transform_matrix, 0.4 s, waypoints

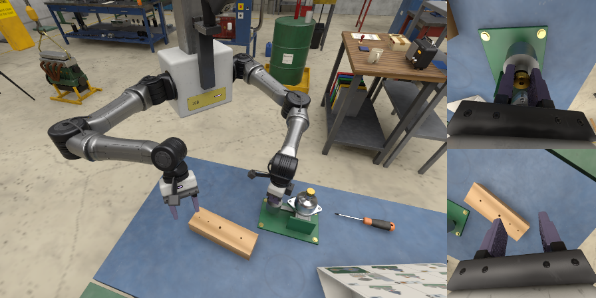R 575 -329 252, 41 -7 -91, -17 -99 0, 51. L 621 -3 113, -1 0 -100, -48 88 0, 23. Base. Camera 909 -386 787, -63 36 -69, 51 86 -2
right matrix: 0.894 -0.172 0.414 0.575 -0.157 -0.985 -0.071 -0.329 0.420 -0.001 -0.908 0.252; gripper: 0.051
left matrix: -0.880 -0.476 -0.005 0.621 -0.476 0.880 0.001 -0.003 0.004 0.004 -1.000 0.113; gripper: 0.023
base: 0.000 0.000 0.000

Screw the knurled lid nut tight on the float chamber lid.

right matrix: 0.894 -0.172 0.414 0.576 -0.156 -0.985 -0.072 -0.329 0.420 -0.001 -0.907 0.252
left matrix: -0.927 0.376 -0.002 0.622 0.376 0.927 0.005 -0.004 0.004 0.004 -1.000 0.113; gripper: 0.015
